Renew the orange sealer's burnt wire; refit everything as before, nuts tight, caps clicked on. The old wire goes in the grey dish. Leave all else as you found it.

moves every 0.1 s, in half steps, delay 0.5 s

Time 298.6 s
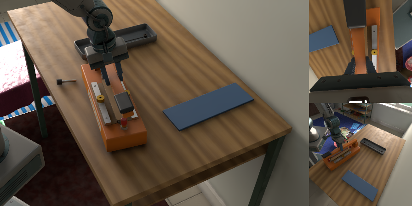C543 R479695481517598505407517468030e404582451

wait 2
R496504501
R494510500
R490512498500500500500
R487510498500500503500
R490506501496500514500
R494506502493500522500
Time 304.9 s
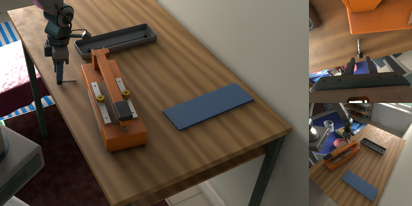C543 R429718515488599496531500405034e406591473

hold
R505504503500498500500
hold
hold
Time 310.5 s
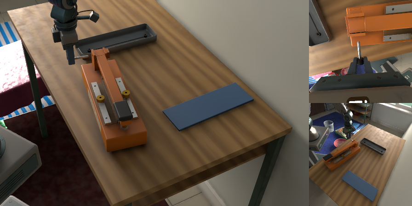C543 R442703515500600499532499405019e404586465

hold
R494502502
R491500502
R489500502
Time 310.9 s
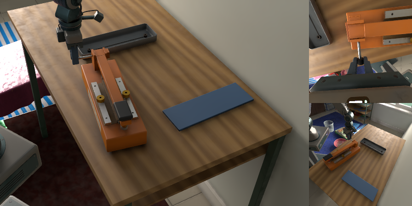C543 R444703515500600499531500405019e405587466

hold
hold
hold
R497502503
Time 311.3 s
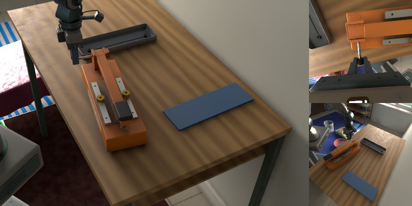C543 R444703515500600499532500405019e404586465

hold
hold
hold
hold
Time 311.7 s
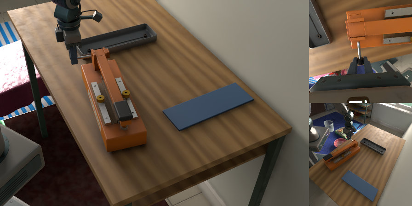C543 R443703515500600499532499405019e403586464

hold
hold
R505504503
R508506503
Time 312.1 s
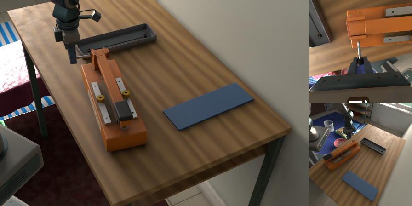C543 R443702515500600499532500405019e403586464

R508506503
hold
hold
hold
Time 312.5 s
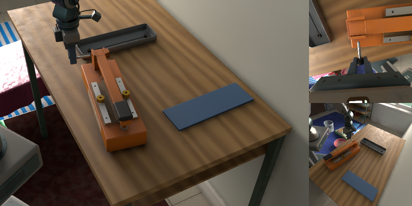C543 R443702515500600499532500405019e404586465

R503502503
R507502505500498497500
R511502506
R512502505
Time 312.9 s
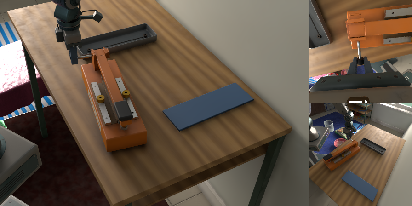C543 R444703516500600500532500405019e405587466

R514502507
R514502507
R512502508
R511502506
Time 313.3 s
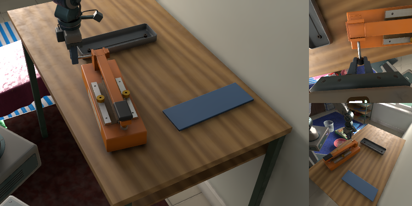C543 R445703516501600500532499405019e405587466

R511502506
R510502505
R508502506
R508502506
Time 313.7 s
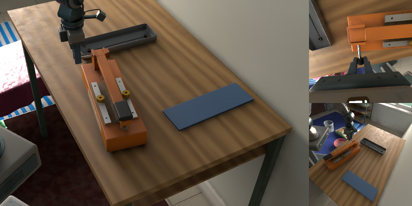C543 R447703517501600500532499405019e406587467

R508500506
R508500506
R507500505
R507502505
